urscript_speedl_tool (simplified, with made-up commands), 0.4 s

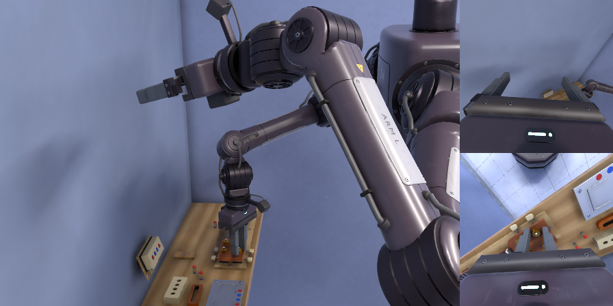R 1 694 1295, 0 100 0, -59 0 -81, 25. L -91 163 831, -71 29 64, 66 -5 75, 110. Base. Camera 1592, -1 31 95, 100 3 0

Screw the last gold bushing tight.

right: speedl(in_tool([-0.001, -0.001, 0.000, 0.00, 0.01, -1.36]), a=5)
right: rq_move(196)
left: speedl(in_tool([0.000, 0.000, 0.000, 0.00, 0.00, 0.00]), a=5)
left: rq_move(0)
set_base([0.000, 0.000, 0.000])
